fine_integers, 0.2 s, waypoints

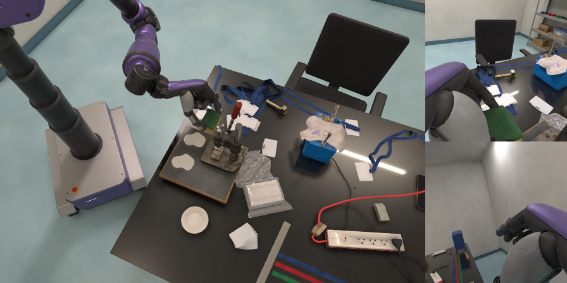R 632 -16 494, 24 84 -48, 90 -1 43, 168, tips 26 -19 216, 37 182 218, 7 183 219, -22 184 213, -49 181 180. L 487 677 157, 57 30 -76, 49 -87 2, 51, tips 26 -26 218, 26 -131 220, 11 -76 127, -17 -70 114, -37 -68 103. Camera 1115 429 1169, -45 18 -88, 38 93 0
63214,-1599,49398,-14989,-18930,-13193,16800,2618,-1851,21619,3687,18236,21831,695,18312,21928,-2192,18382,21281,-4910,18073,18003,48682,67673,15698,-27188,-7327,-10020,5110,2595,-2614,21808,2632,-13080,21964,1121,-7608,12741,-1695,-7026,11356,-3716,-6848,10252

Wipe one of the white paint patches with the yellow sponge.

63241,-1577,49376,-14967,-18933,-13205,16800,2613,-1849,21619,3689,18233,21832,691,18310,21930,-2195,18379,21282,-4912,18070,18005,50201,64262,13309,-27210,-7262,-9737,3569,2639,-3009,21777,2655,-12776,21935,1120,-7614,12761,-1705,-7018,11359,-3658,-6857,10284
